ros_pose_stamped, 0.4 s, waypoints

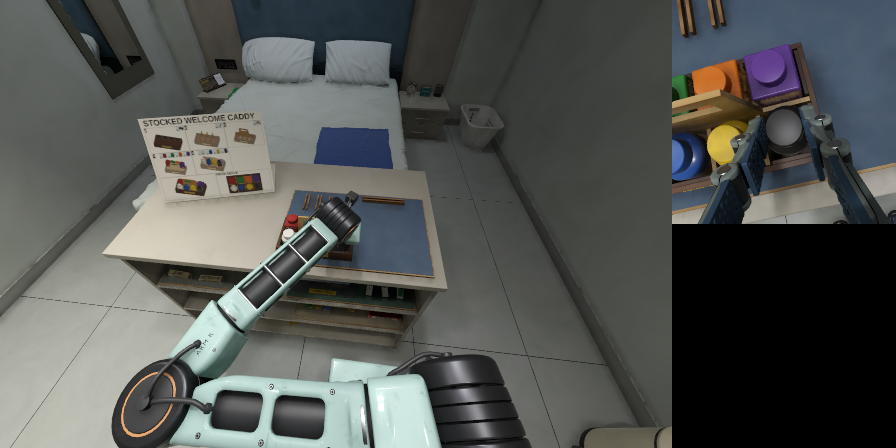R 441 180 872, 51 1 -86, 1 -100 0, 32. Base. Camera -3 144 1463, 64 8 -76, 12 -99 0
pose: {position: {x: 0.4412, y: 0.1804, z: 0.8720}, orientation: {x: -0.965, y: -0.005, z: -0.264, w: 0.004}}
gripper: {position: 0.0323}
base: {forward: 0.0000, left: 0.0000, turn_left: 0.000}

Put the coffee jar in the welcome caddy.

pose: {position: {x: 0.4412, y: 0.1804, z: 0.8710}, orientation: {x: -0.965, y: -0.005, z: -0.263, w: 0.004}}
gripper: {position: 0.0425}
base: {forward: 0.0000, left: -0.0001, turn_left: 0.000}
